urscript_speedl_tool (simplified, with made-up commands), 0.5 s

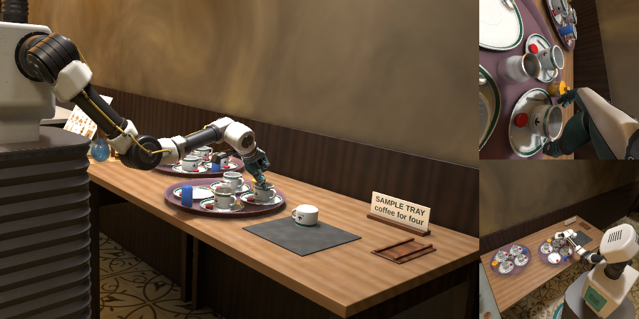R 99 450 1678, 54 84 5, -9 0 100, 81, tips 15 -1 125, 24 95 126, 6 95 126, -10 41 64, -22 40 57. Base. Camera 1320, 1 22 98, 100 -5 0

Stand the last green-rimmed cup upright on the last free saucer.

speedl(in_tool([-0.066, -0.049, -0.061, -0.03, 0.22, 0.39]), a=5)
rq_move(21)
set_thumb([0.000, 0.000, 0.000])
set_index([0.000, 0.000, 0.000])
set_middle([0.000, 0.000, 0.000])
set_ring([0.000, 0.000, 0.004])
set_little([0.001, -0.002, 0.004])
set_base([0.000, 0.000, 0.000])
